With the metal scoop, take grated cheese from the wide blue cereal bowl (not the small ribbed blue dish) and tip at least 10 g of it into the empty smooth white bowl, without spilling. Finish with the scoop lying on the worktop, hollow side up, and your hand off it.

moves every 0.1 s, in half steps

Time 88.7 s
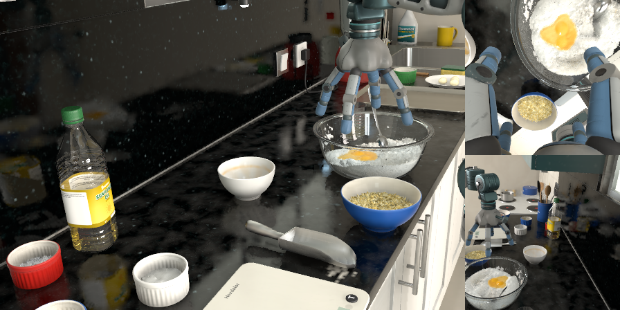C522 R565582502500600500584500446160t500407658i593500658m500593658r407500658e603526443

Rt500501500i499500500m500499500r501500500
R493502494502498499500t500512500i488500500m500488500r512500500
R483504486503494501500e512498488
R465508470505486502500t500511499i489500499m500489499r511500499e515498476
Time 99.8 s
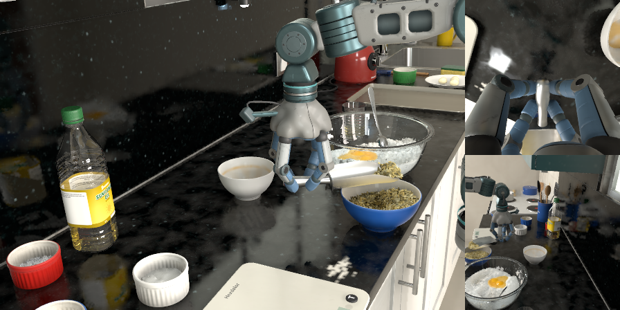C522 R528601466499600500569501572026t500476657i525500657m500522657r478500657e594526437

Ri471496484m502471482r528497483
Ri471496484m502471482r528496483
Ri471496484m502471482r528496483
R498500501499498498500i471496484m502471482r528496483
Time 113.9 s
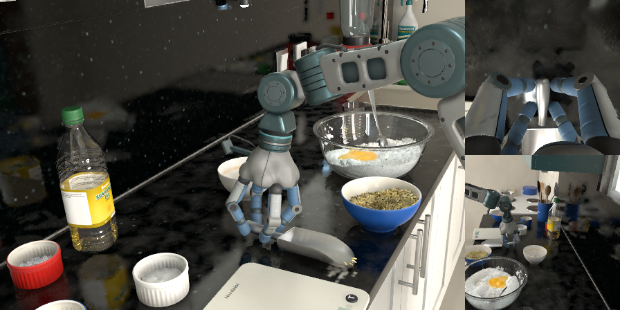C522 R507620456481598494596520519038t500471657i530500658m500528657r473500657e571537415

Rt500495500i505500500r493500501
Rt500498500r496500500
R500496500t500497500i503500500m500504500r496500500
R500488500502500499500
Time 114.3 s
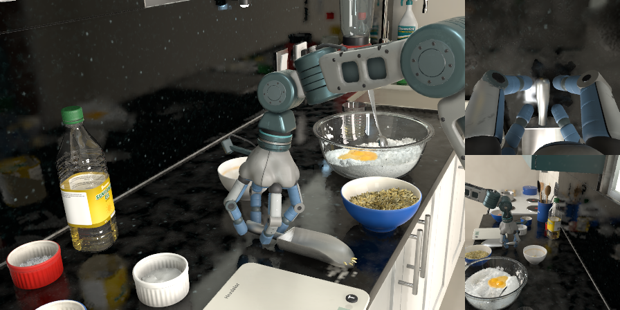C522 R507620456481598494596520519052t500464657i536500657m500536657r465500657e571536415

R501472497504500498500i502500500
R506456493505500498500t500497500i503500500m500503500r497500500
R513438485511500495500t500486500i514500500m500514500r485500500
R520424476515502495500t500474500i526500500m500526500r474500500
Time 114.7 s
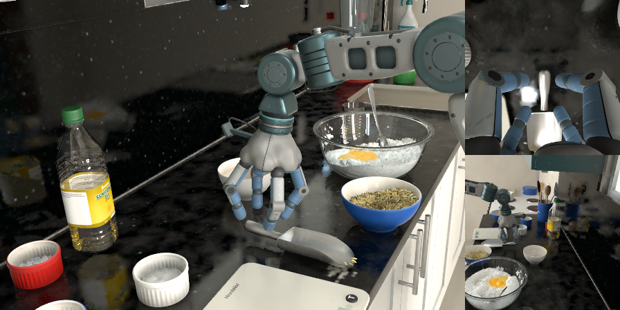C522 R509609454483599500597516520070t500455658i544500658m500544657r456500657e573534411

R523418468517502495500t500466500i534500500m500535500r465500500
R527422468519502494500t500463499i534500500m500534500r466500500
R524440474515502495500t500468500i529500501m500529501r471500501
R517458479512502497500
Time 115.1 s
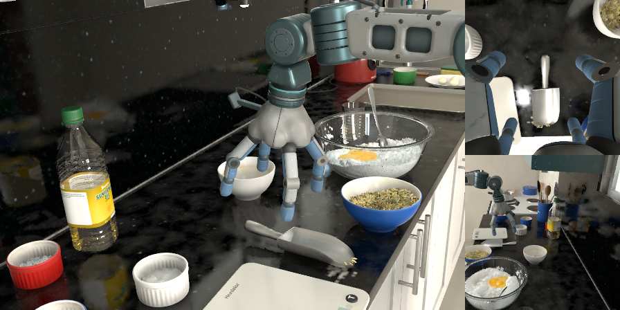C522 R514595449486598512597512520154t500410658i583500659m500583659r417500659e580530398

R509478490i514500499m500514499r486500499
R503492497
hold
hold
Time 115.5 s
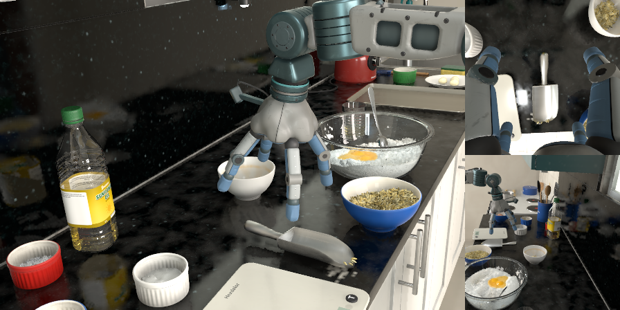C522 R515593448487598513597510520160t500406658i593500657m500593657r407500657e581529396

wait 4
R498500501
hold
hold
hold
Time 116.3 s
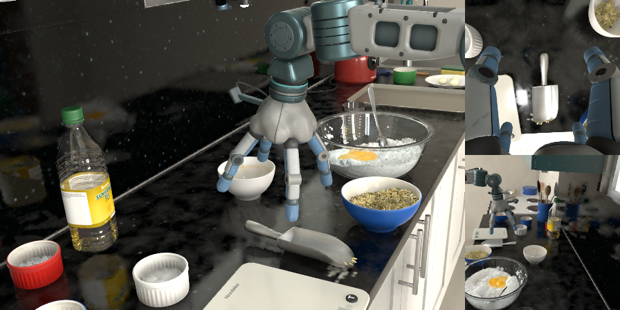C522 R515593448487598513597510520160t500406658i593500657m500593657r407500657e581529396

hold
hold
hold
hold
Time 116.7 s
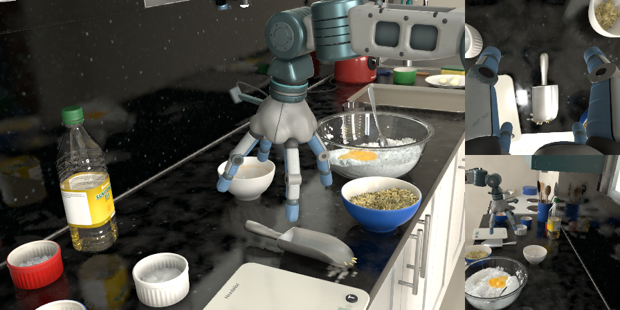C522 R515593448487598513597510520160t500406658i593500657m500593657r407500657e581529396

hold
hold
hold
hold
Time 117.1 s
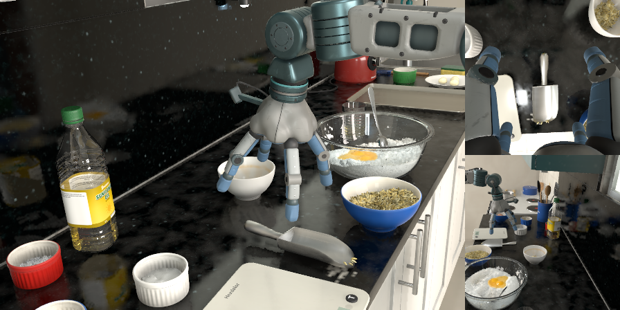C522 R515593448487598513597510520160t500406658i593500657m500593657r407500657e581529396

done
